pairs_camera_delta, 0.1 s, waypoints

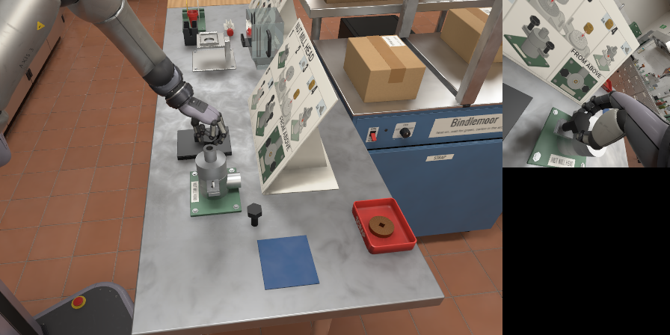R -99 -70 909, 1 73 68, 97 15 -18, 20, tips 2 23 103, 22 56 105, 5 57 105, -8 34 51. Base. Camera 1491, -1 -73 -68

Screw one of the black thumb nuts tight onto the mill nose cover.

position x=-1 y=+0 z=-1 rotation rx=+0.2 ry=+22.3 rz=+20.7 grip=-14 thumb thumb_x=+15 thumb_y=+9 thumb_z=-1 index index_x=-3 index_y=-5 index_z=-1 middle middle_x=+0 middle_y=-5 middle_z=-1 ring ring_x=+0 ring_y=+1 ring_z=-3 | base forward=+0 left=+0 turn_left=+0.0
